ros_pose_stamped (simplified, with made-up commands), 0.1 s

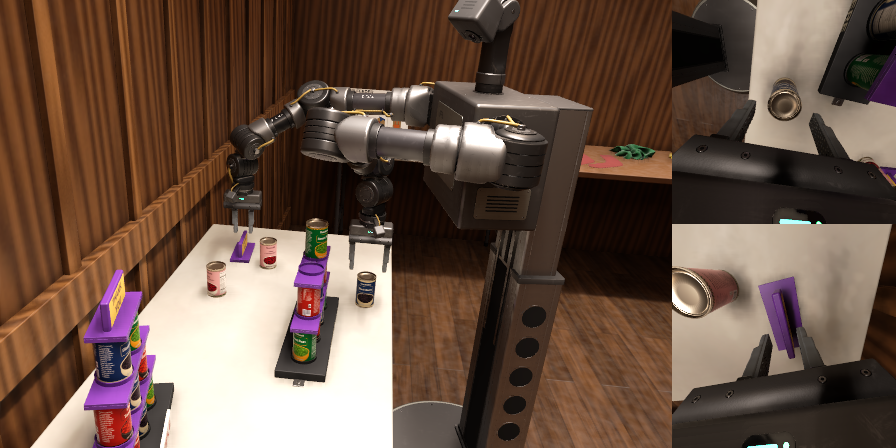R 638 -352 86, -1 0 -100, 100 -7 -1, 36. L 283 -51 114, 0 0 -100, 99 -15 0, 75. Base. Camera 489 1242 750, -8 -92 -37, -100 7 6
right_pose: {position: {x: 0.6380, y: -0.3516, z: 0.0862}, orientation: {x: -0.732, y: -0.681, z: 0.002, w: 0.002}}
right_gripper: {position: 0.0356}
left_pose: {position: {x: 0.2831, y: -0.0514, z: 0.1144}, orientation: {x: 0.760, y: 0.650, z: 0.000, w: 0.000}}
left_gripper: {position: 0.0755}
base: {forward: 0.0000, left: 0.0000, turn_left: 0.000}

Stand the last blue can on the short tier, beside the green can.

right_pose: {position: {x: 0.6380, y: -0.3516, z: 0.0861}, orientation: {x: -0.732, y: -0.681, z: 0.002, w: 0.002}}
left_pose: {position: {x: 0.2837, y: -0.0514, z: 0.1100}, orientation: {x: 0.760, y: 0.650, z: -0.001, w: 0.000}}
